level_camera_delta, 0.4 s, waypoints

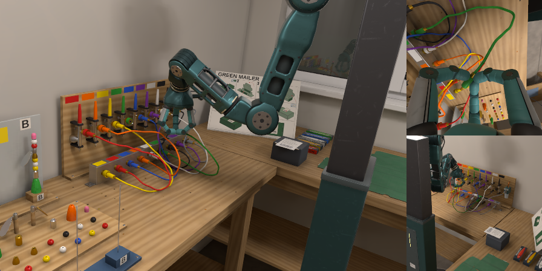R -46 383 1102, 1 100 -2, 13 -2 -99, 7, tips 0 -18 135, 6 3 135, -10 5 134. Base. Camera 1403, 3 32 95, 99 -10 0

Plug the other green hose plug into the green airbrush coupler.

R412501558502534499493t500510494i493493493m507496494
